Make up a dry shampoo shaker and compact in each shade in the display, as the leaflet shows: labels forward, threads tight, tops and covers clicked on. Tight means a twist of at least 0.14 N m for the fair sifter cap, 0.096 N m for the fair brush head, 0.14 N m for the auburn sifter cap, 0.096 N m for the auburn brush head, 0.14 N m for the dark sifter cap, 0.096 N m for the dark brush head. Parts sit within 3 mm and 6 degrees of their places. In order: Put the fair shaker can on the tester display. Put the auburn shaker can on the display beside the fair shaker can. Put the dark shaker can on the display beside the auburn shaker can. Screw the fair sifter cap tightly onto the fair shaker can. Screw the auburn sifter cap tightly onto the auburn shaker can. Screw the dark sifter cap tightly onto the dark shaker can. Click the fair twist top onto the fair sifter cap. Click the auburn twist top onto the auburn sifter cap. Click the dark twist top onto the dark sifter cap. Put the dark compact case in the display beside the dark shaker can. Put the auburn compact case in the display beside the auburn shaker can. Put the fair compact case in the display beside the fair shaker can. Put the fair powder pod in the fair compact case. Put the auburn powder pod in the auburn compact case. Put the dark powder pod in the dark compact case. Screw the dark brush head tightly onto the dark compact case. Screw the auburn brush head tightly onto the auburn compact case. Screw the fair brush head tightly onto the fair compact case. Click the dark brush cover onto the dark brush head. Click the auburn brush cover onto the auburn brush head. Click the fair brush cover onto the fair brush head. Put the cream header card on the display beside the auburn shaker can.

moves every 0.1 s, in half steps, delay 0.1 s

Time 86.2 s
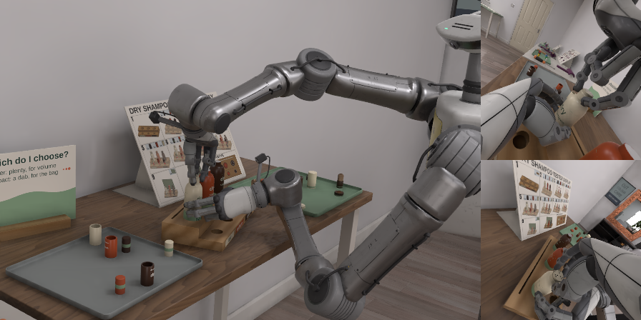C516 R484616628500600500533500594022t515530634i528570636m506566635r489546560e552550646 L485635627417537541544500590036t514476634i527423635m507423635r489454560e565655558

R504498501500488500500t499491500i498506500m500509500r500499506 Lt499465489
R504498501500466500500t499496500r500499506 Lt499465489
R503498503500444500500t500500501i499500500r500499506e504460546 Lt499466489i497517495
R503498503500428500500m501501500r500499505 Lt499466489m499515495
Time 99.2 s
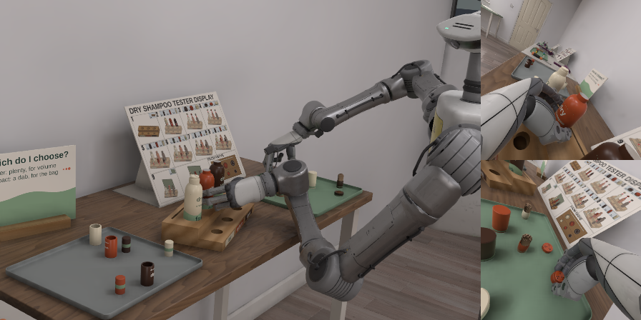C516 R547651758500600500401500488021t515531635i526569636m507568636r489544571e652564757 L491635648417538541544500590040t514479635i526422636m507422636r489456571e567651576

R502500498500502500500t501512496i498496498m499495497r500500497 Lt501488498i499505499m500506498r500500498
Rt502518495i498494498m499494497 Lt502481496i499507498m500509497r500500497
R503494497500500500500t501516495i499493498r500500497 Lt502481496i499508498r500500497
R501476496t501516496i499492498m500493498r500500497 Lt501481496i499509498m500510497r500500497
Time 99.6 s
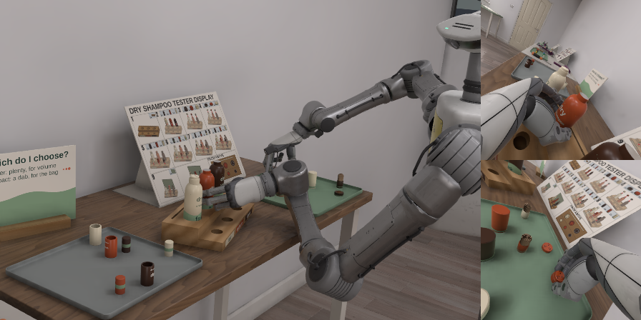C516 R547652759500600500401500489020t516532634i525569635m506567635r489544569e652564757 L491635648417538541544500590038t514478634i525423636m507423635r489456569e567651576

R499452494500498500500t501515495i499491497m500492497r500500497 Lt501482496r500500497
R490430479500488500500t501515495r500500497 Lt501482496r500500497
R480420461500476500500t501515495r500501497 Lt501482496r500499497
R470430440500468500500t501516496i499492498r500501497 Lt501482496r500499497
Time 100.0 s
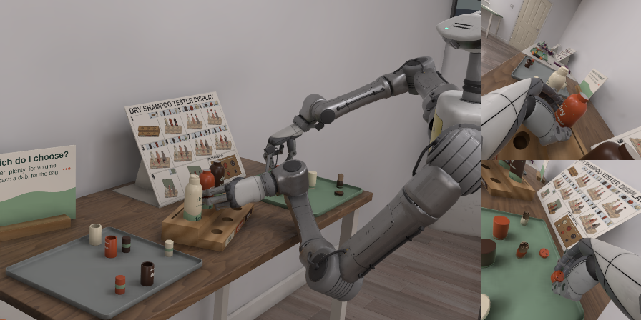C516 R546643757500600500401500485019t516533634i526569635m506567635r489544565e653560756 L491635648417538541544500590038t514477634i525424635m507423635r489456565e567651576

R463448426500464498500t501516496r500501497 Lt501482496r500499497
R459462419500462500500t500516496 Lt501482496r500499497
R457468417500460500500t500515495r500501498 Lt501482496
R457470415500462500500t500515495 Lt501482496r500499499
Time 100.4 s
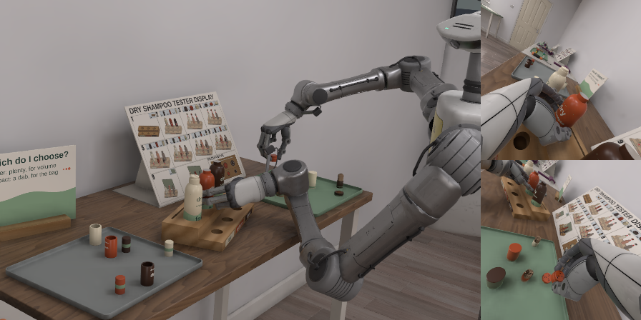C516 R539632744500600500408500462019t516533634i526569635m506567635r489545561e647560756 L491635648417538541544500590038t514477634i525424635m507423635r489455561e567651576

R456470414500462500500t500515495r500501499 Lt501482496
R457472415498462500500t500515495 Lt501482496
R457472417498462500500t500515495 Lt501482496
R457474417500462500500t500515495e417520488 Lt501482496
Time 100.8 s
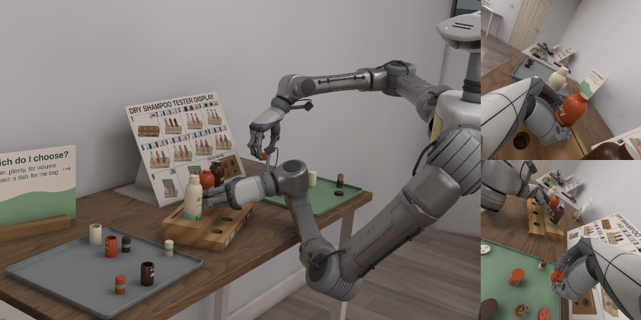C516 R530627726500600500422500437019t516533634i526569635m506567635r489546560e634565756 L491635648417538541544500590038t514477634i525424635m507423635r489454560e567651576

R457472415500462500500t500515496e414514483 Lt501482496e492496498
R457472415500462500500t500515496 Lt501482496
R457474417500462500500t500515496 Lt501482496
R457470417498464500500t500515495 Lt501482496
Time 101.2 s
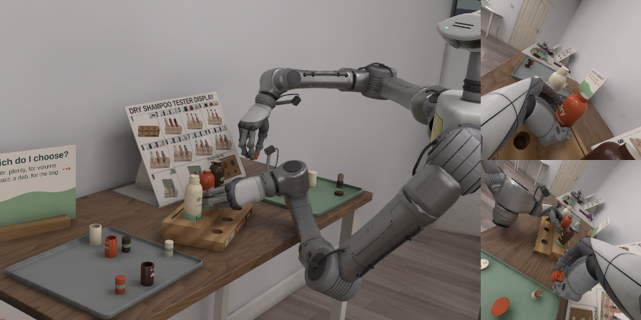C516 R521622709500600500442501418019t516533634i526569635m506567635r489546560e617569753 L491635648417537541544500590038t514477634i525424635m507423635r489454560e566651575

R457472415498464500500t500515495i498491497 Lt501482496
R457472415500462500500t500515495 L502498498t501482496
R457472417500462500500t500515496e405500448 Lt501482496
R459472417500462500500t499516496m500494498 Lt501482496
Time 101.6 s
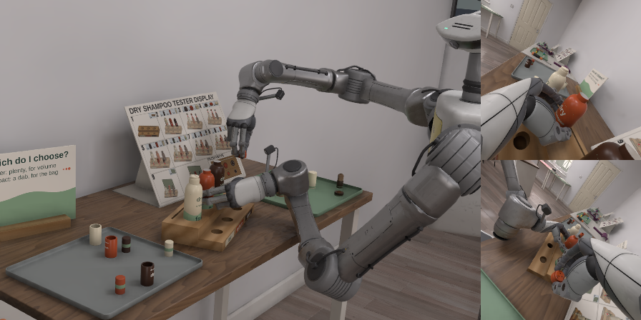C516 R512616692501600500467500406019t516532634i525569635m506567635r489546560e599571745 L491635648417538541544500590038t514477634i525424635m507423635r489454560e566651575

R459472417502462502500t499516496 Lt501482496
R457472415500464502500t499516496i499492498 Lt501482496
R457472415500464500500t499516495 Lt501482496
R459474415502462500500t499516495m500493497 Lt501482496
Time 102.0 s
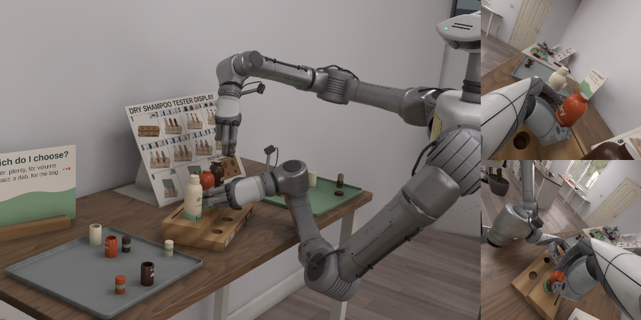C516 R502611675500600500493500400019t516532634i525568635m506567635r489546560e581571732 L491635648417538541544500590038t514477634i525424635m507423635r489454560e566651575

R457474415502462500500t499515495e417482402 Lt501482496e498498500
R457478415500464500500t499515495e423478393 Lt501482496
R460486420500466500500t499515495 Lt501482496e498498500
R474502443502476502500t499515495 Lt501482496
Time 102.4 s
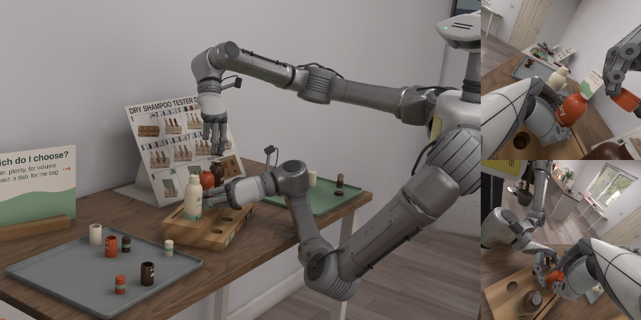C516 R493606658501600500521499402019t516533634i526569635m507567635r489546560e564567712 L491635648417538541544500590038t514477634i525424635m507423635r489454560e567650575

R488516469502486502500t499515495 Lt501482496
R496514489t499515495 Lt501482496
R499510496500498500500t499515495 Lt501482496
R501506496500498500500t499515496 Lt501482496
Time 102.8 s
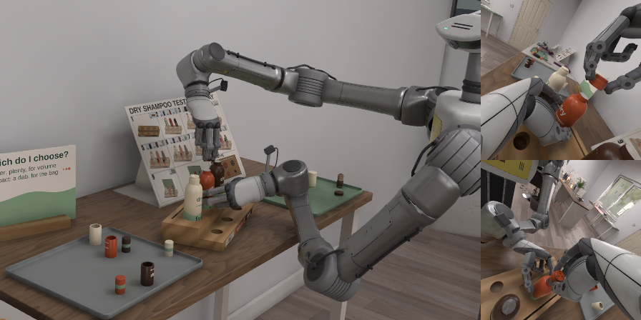C516 R489608650500600500533500406019t516533634i526569635m507567635r489546560e558568701 L491635648417538541544500590038t514477634i525424635m507423635r489454560e566651575

R501502494t498515496 Lt501482496
Rt498515496 Lt501482496
R502498498t498515496 Lt501482496i500509498
Rt498515495 Lt501482496
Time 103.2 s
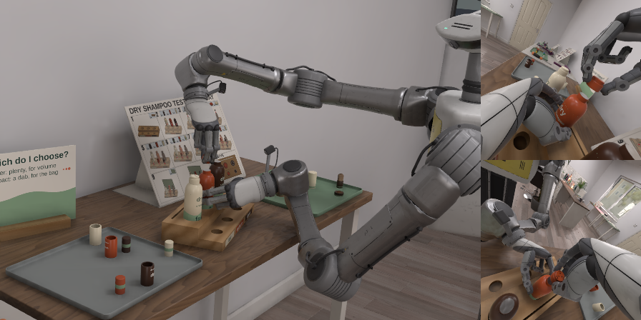C516 R489609649501600500534500406019t516532634i526568635m507567635r489546560e557568700 L491635648417538541544500590038t514477634i526424635m507423635r489454560e566651575

Rt498515495 Lt501482496
Rt498515495 Lt501482496
Rt498515496 Lt501482496
Rt498515496m500494498 Lt501482496
Rt498515496 Lt501482496
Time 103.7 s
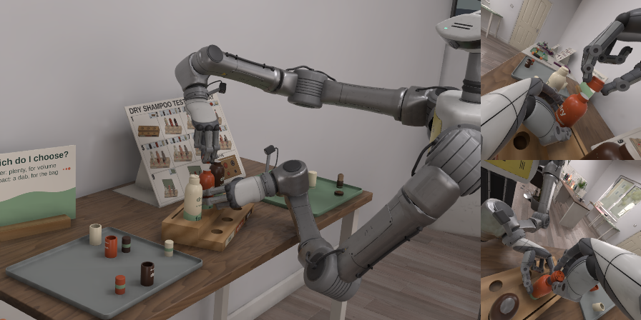C516 R489609649501600500534500406019t516532634i526568635m507567635r489546560e557568700 L491635648417538541544500590038t514477634i526424635m507423635r489454560e566651575

Rt498515495 Lt502482496
R504498499t498515495 Lt502482496
Rt498515495 Lt502482496
Rt498515496m500493497 Lt502482496
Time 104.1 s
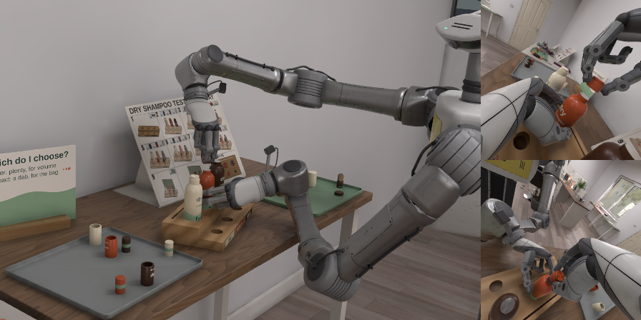C516 R489609649501600500534500406019t516533634i526569635m507567635r489546560e558568700 L491635648417538541544500590038t514477634i526424635m507423635r489454560e566651575

Rt498515496 Lt502482496
Rt498515496 Lt502482496
R504506499500500502500t498518495i498490497m499492497 Lt502482496
R506516499499500504500t498519494 Lt502482496
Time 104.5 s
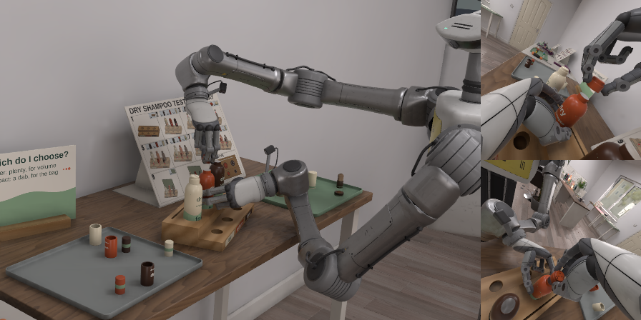C516 R489609649501600500534500406019t516532634i526568635m507567635r489546560e558568700 L491635648417538541544500590038t514477634i527424635m507423635r489454560e566651575

R506522501t498519494
R504520501t498519494i498489497
R502516498t498519494
R503514497t498519494e499506496
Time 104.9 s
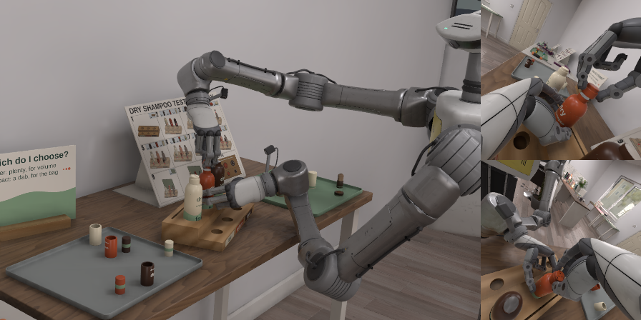C516 R489613650499600499534500406019t516533634i525569635m506567635r489546560e559571702 L491635648417538541544500590038t514477634i527424635m507423635r489454560e566651575

R503510497500514502500t498519494i499489496e507504514
R502504498500542502500t498519494e521508542
R503500503500570500500t498519494
R505500503500592500500t498519494
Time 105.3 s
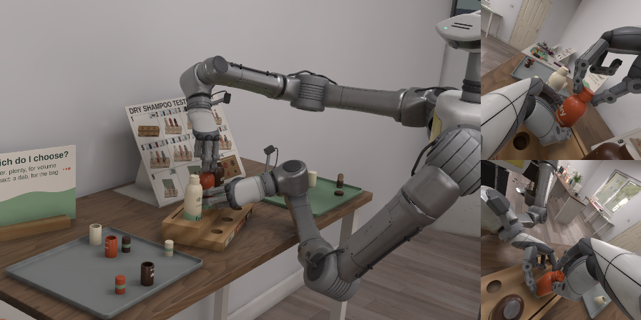C516 R489615649498600500521500402018t516533634i526568635m506566635r489546560e561572707 L491635648417538541544500590038t514478634i527424635m507423635r489454560e566651575

R504500501500604502500t497519494e559488583
R504500499497608503500t497519494
R507500497497606503500t497519494
R507500497498604502500t497519494
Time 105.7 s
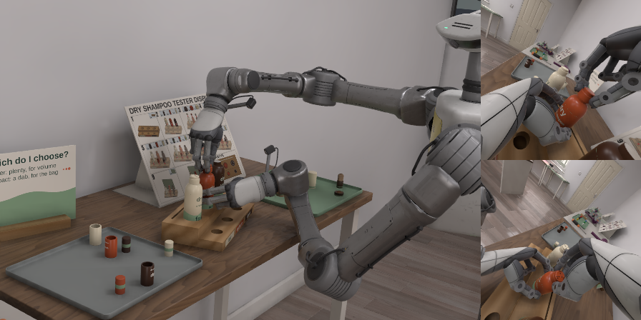C516 R489615650499600502462501408018t516533634i526568635m506566635r489546560e571570722 L491635648417538541544500590038t514478634i527424635m507423635r489454560e566650575

R505500495500604502500t497519494
R503502495500606502500t497519494 Lt503481496m499509498
R503502495502608502500t497519494
R501500494502610502500t497519494
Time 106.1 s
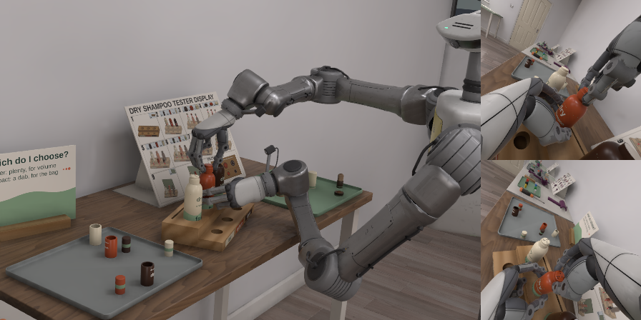C516 R490616650500600501405500467018t516533634i526568635m506566635r489546560e573569725 L491635648417538541544500590038t514478634i527424635m507423635r489454560e566651575

R501500494502610502500t497519494
R501500494502610500500t497519494e442502418 Le498500502
R501500494502608498500t497519494e444476410
R501500494504608499500t497519494e448438402
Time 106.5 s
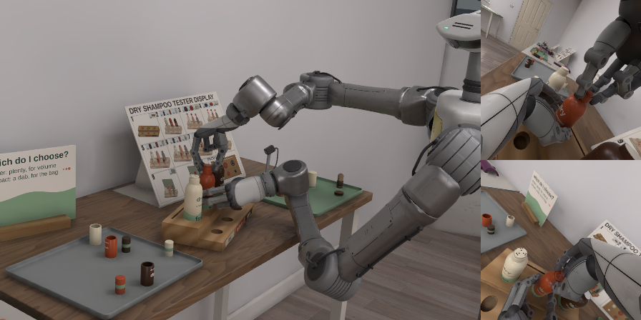C516 R490616649500600500410500544018t516533634i526568635m506566635r489546560e564571712 L491635648417538541544500590038t514478634i527424635m507423636r489454560e566651575

R501500494504608499500t497519494e456404394
R501500494504608499500t497519494e464400385
R501498496502602498500t497519494m501493497e474414386
R500498498502588500500t497519494e481434393
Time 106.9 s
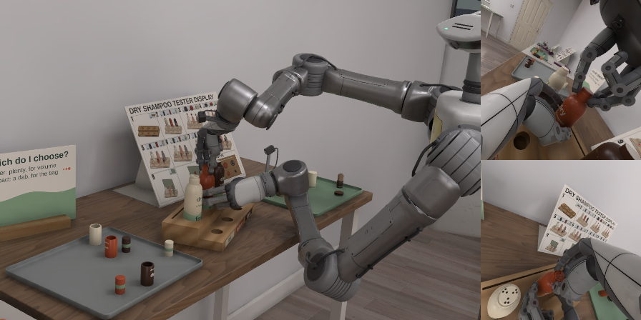C516 R490616649501600501466500594018t516533634i526568635m506566635r489546560e555555692 L491635648417538541544500590038t514477634i526424635m507423636r489454560e566651575

R500498498502564500500t497519494e489462420
R502498498502532500500t497519494
Rt497519494
Rt497519494
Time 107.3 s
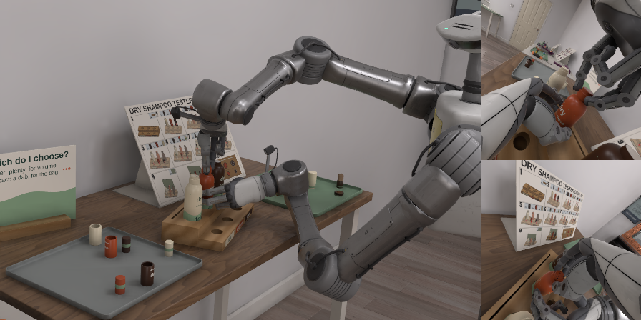C516 R490616649501600501512499599018t516533634i526568635m507566635r489546560e553545677 L491635648417538541544500590038t514477634i526424635m507423636r489454560e566651575

Rt497519494
Rt498511497i498494498m500496498e498496489
R500498498500502500500t500501500i500499500m500499500
Rt500499500i500501500m500501500e499492485
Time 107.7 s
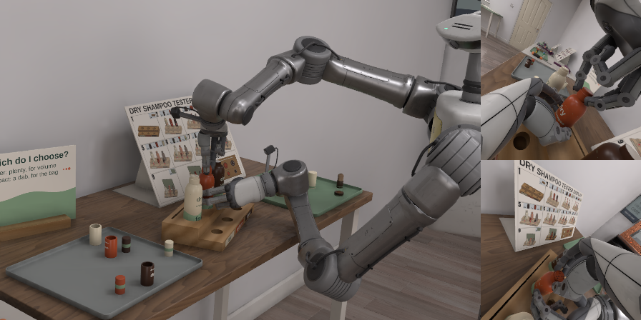C516 R490616649501600501512499599019t516533634i526568635m507567635r489546560e553545677 L491635648417538541544500590038t514477634i526424635m507423636r489454560e566651575

R502500500500500500500
Rt500499500i500501500m500501500e501490488
Ri500501500
R502496498t499496500i500504500m500504500e502488484
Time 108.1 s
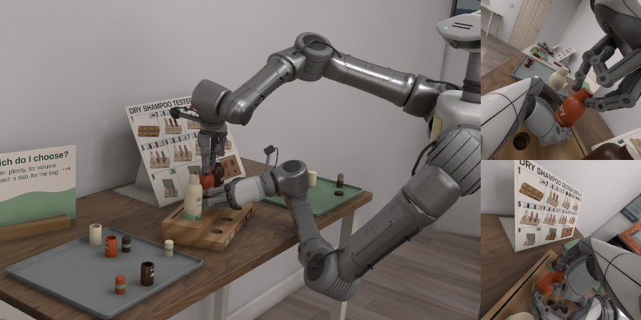C516 R490616649501600501512499599022t515531634i527570635m508569635r489546560e554542675 L491635648417538541544500590038t514477634i527424635m507423636r489454560e566651575

Rt499494500i500506500m500509500r500498505e502488484
R502496498500488500500t499495500i499505500r500497507
R502496498500464500500m499504500r500498508
R504498501500440500500i499501500r500499506e515478542
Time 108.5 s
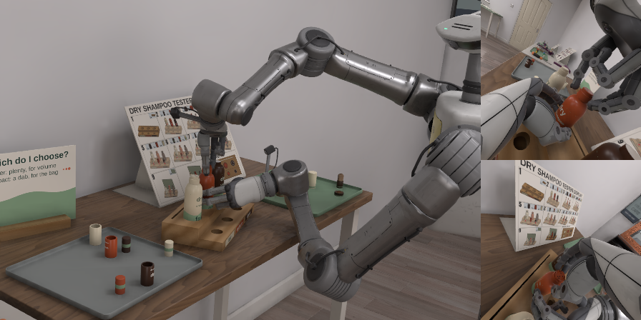C516 R490616648501600501509499600034t514525634i526575635m508576635r489544564e555539674 L491635648417538541544500590038t514477634i527424635m507423636r489454560e566651575

R505500503500420500500r500500504
R505498503500408500500e526490584
R504498501498402502500r500500501
R504498501498402502500
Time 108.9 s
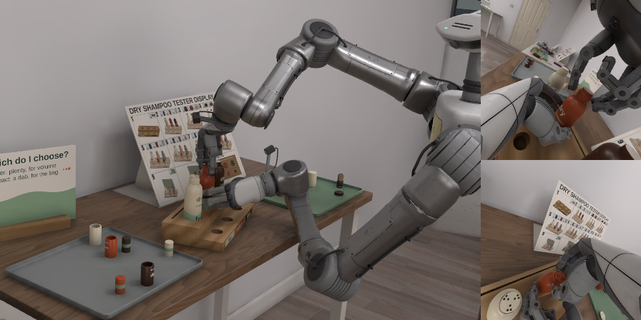C516 R490616649501600502457499590036t514525634i525576635m507577635r489543571e559534686 L491635648417538541544500590038t514477634i527424635m507423636r489454560e566651575

R504498501498402502500e539502591
R504498501498404500500
R504498501498404500500
R502498500498402500500e541516575
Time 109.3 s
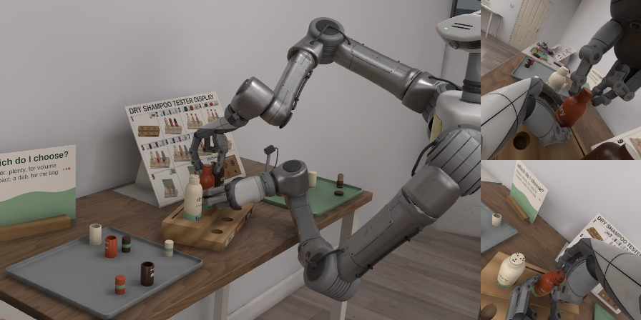C516 R490616649500600502409499542036t514525634i525576635m507577635r489543571e566534704 L491635648417538541544500590038t514477634i527424635m507423636r489454560e566651575

R500498502496402501500
R500498502496408501500e530502541
R500498502498418502500 Lt505481496i498509498
R500496500498426500500 Lt505481496
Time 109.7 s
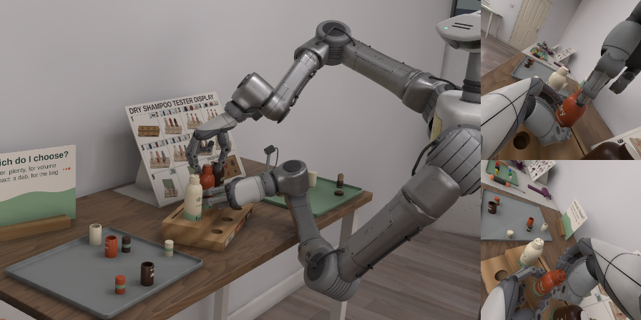C516 R491616649500600502403500474036t514525634i525576635m507577635r489543571e574536716 L491635648417538541544500590038t514477634i527424635m507423636r489454560e566651575

R498496498498432500500e497502497 Lt505481496
R497494497498434500500e489552514 Lt505481496
R498498498500434500500e483604529 Lt505482496
R500500500500424498500 Lt505482496
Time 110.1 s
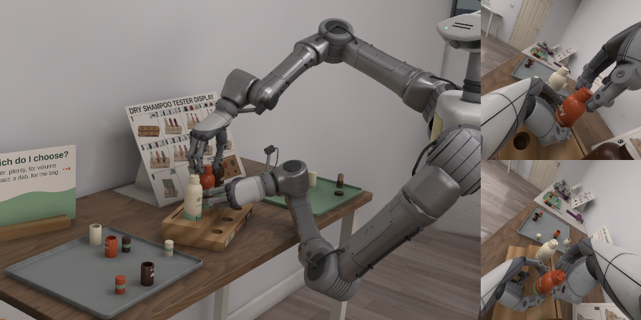C516 R490616649499600501428500430036t514525634i525576635m507577635r489543571e575537718 L491635648417538541544500590038t514477634i526424635m507423636r489454560e566651575

R502500500500412498500 Lt505481496
R503496495498414498500 Lt505482496
R502498492498426498500 Lt505482496
R501498494500452498500 Lt505482496
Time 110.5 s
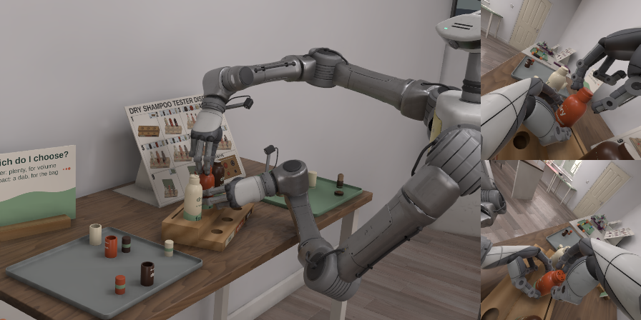C516 R490616650499600500478500402036t514525634i525576635m507577635r489543571e569556717 L491635648417538541544500590038t514477634i526424635m507423636r489454560e566651575

R503498497500478498500 Lt505482496
Lt505482496
Lt505482496
Rt500501500 Lt505482496
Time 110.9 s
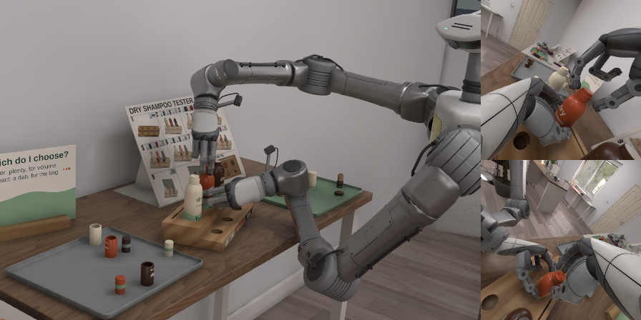C516 R490616649499600499500499400036t514525634i525576635m507577635r489543571e565560713 L491635648417538541544500590038t514477634i526424635m507423636r489454560e566651575

R500500498t501504500i500496500m500496500 Lt505482496
R499500496t501508500i500493500m500493500 Lt505482496
R499498496502500500500t502510500i500490500m500490500 Lt505482496
Rt500501500i500499500m500499500 Lt505482496
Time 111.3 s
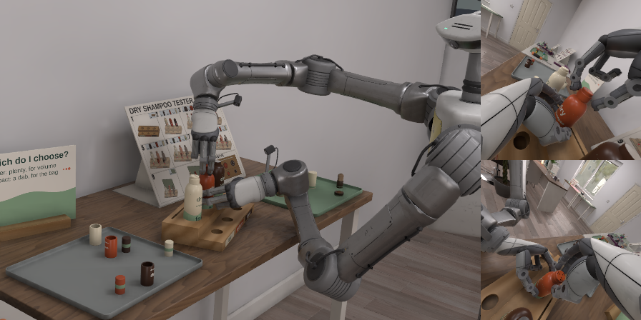C516 R489616649500600500500500400029t515528634i525573635m507573635r489543571e564560712 L491635648417538541544500590038t514477634i526424635m507423636r489454560e566651575

Rt500506498i500498499m500499499r500500499 Lt505482496
Rt501514496i499495498m500496498r500500497 Lt505482496
Rt502520493i499491497m500492496 Lt505482496
Rt501518494m500493497r500500497 Lt505482496
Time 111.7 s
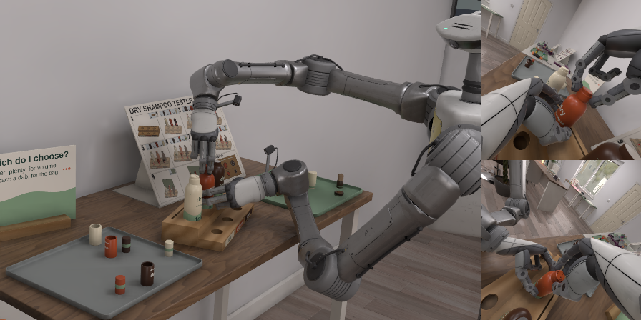C516 R489616649500600500500500400021t516533634i526570635m507569635r489543570e564560712 L491635648417538541544500590038t514477634i526424635m507423636r489454560e566651575

Rt501518494i498489497m500492497r500500497 Lt504482496m499510496
R503498497500502500500t500511497i498492498m500495499r500500497
R502498498500520500500t500511497r500500497
R502498498500546500500t500512497i499492498r500501497e521476527
